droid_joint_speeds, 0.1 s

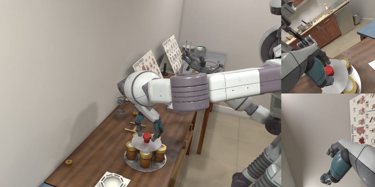R joints 0 5 21 128 129 -34 22, 497 -283 389, 24 66 71, 94 -35 1, 80, tips 21 7 153, 33 108 155, 9 108 155. L joints 106 47 -110 93 114 -96 -136, 582 283 136, 0 1 -100, 100 0 0, 48, tips 21 -24 153, 34 -92 154, 8 -92 154. Torso joints 523. Base. Camera 307 1305 862, 27 -86 -43, -94 -33 7

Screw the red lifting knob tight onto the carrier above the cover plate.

[0.00, 0.00, 0.00, -0.01, 0.00, 0.00, 0.00, 0.33, 0.000, 0.000, 0.000, 0.000, 0.000, 0.000, 0.000, 0.000, 0.000, -0.02, 0.30, 0.04, 0.03, 0.39, 0.69, 1.07, 0.57, 0.000, 0.000, 0.000, 0.000, 0.000, 0.000, 0.000, 0.000, 0.000, 0.001, 0.000, 0.000, 0.00]
